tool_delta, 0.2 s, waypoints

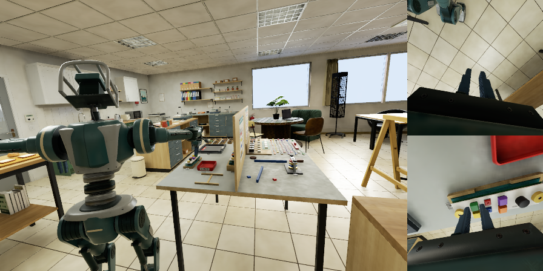R -91 424 1452, -18 98 5, -29 0 -96, 22. L -927 380 1097, 0 100 0, -99 0 -13, 19. Base. Camera 492, -1 19 98, 100 7 0

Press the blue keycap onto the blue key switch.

R501526478502504513500 L501500500500500500500 B499500500
